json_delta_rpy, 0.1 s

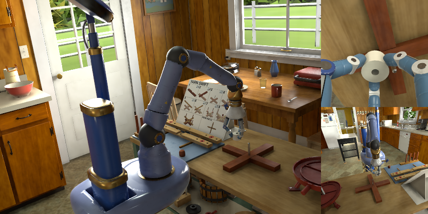R 502 -58 929, 0 1 -100, 67 -74 0, 31, tips 0 -22 145, 20 12 146, -22 12 146. Base. Camera -651 -1132 1617, 53 79 -31, 80 -59 -11

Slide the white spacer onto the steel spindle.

{"arm": {"position": {"x": 8.8, "y": -14.1, "z": 1.4}, "grip": 0.12}}
